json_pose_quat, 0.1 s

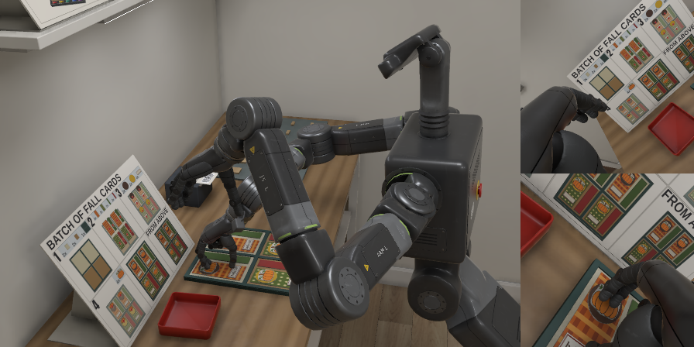R 488 189 835, -6 -1 -100, 97 25 -6, 47, tips 15 16 125, 24 77 126, 7 78 125, -10 40 66, -21 39 59. L 360 423 1167, 0 0 -100, -100 0 0, 96, tips 15 12 123, 21 -106 124, 4 -106 125, -13 -107 122, -28 -104 102. Base. Camera -127 1231 1725, 38 -80 -47, -91 -41 -3
{"right": {"position": [0.488, 0.189, 0.835], "rotation": [0.021, -0.613, -0.790, 0.024], "gripper": 0.047, "thumb": [0.015, 0.016, 0.125], "index": [0.024, 0.077, 0.126], "middle": [0.007, 0.078, 0.125], "ring": [-0.010, 0.040, 0.066], "little": [-0.021, 0.039, 0.059]}, "left": {"position": [0.360, 0.423, 1.167], "rotation": [0.001, 0.707, -0.707, 0.000], "gripper": 0.096, "thumb": [0.015, 0.012, 0.123], "index": [0.021, -0.106, 0.124], "middle": [0.004, -0.106, 0.125], "ring": [-0.013, -0.107, 0.122], "little": [-0.028, -0.104, 0.102]}, "base": [0.000, 0.000, 0.000]}

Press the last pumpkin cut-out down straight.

{"right": {"position": [0.487, 0.187, 0.843], "rotation": [0.014, -0.613, -0.790, 0.017], "gripper": 0.048, "thumb": [0.015, 0.015, 0.125], "middle": [0.007, 0.078, 0.126]}, "left": {"position": [0.361, 0.423, 1.167]}}
